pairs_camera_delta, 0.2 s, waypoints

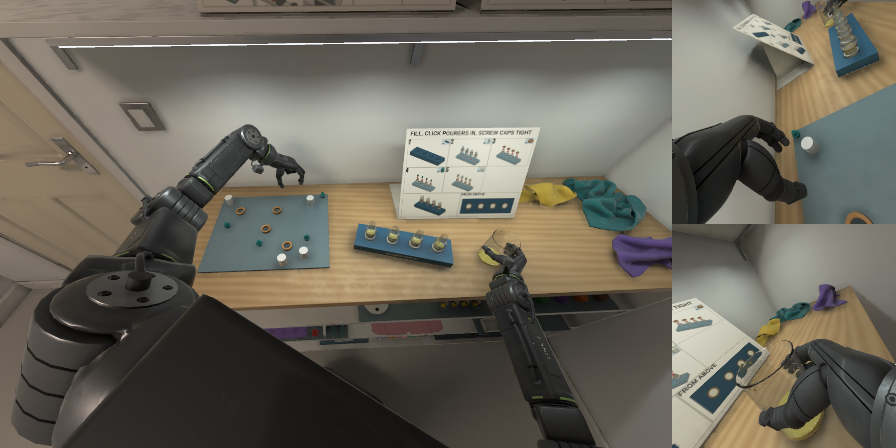R 486 72 675, -9 -51 85, 100 -7 6, 62, tips 13 4 104, 18 78 105, 4 79 105, -11 79 102, -23 75 92. L -153 -141 770, 1 62 78, -93 30 -23, 50, tips 13 -8 105, 20 -71 105, 5 -71 105, -8 -34 56, -18 -33 50. Base. Head 28 51. Camera 1474, 0 -63 -78

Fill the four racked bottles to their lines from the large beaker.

R: position x=+0 y=+0 z=+0 rotation rx=+0.0 ry=-0.1 rz=+0.0 grip=-15 thumb thumb_x=+1 thumb_y=+41 thumb_z=-10 index index_x=+0 index_y=-22 index_z=-1 middle middle_x=+0 middle_y=-15 middle_z=-2 ring ring_x=+1 ring_y=-6 ring_z=+0 little little_x=+0 little_y=+0 little_z=+0 | L: position x=+0 y=+0 z=+0 rotation rx=+0.0 ry=+0.0 rz=+0.0 grip=+1 thumb thumb_x=+0 thumb_y=+0 thumb_z=+0 index index_x=+0 index_y=+0 index_z=+0 middle middle_x=+0 middle_y=+0 middle_z=+0 little little_x=+0 little_y=+0 little_z=-1 | base forward=+0 left=+0 turn_left=+0.0 | head pan=+8.0 tilt=+1.0
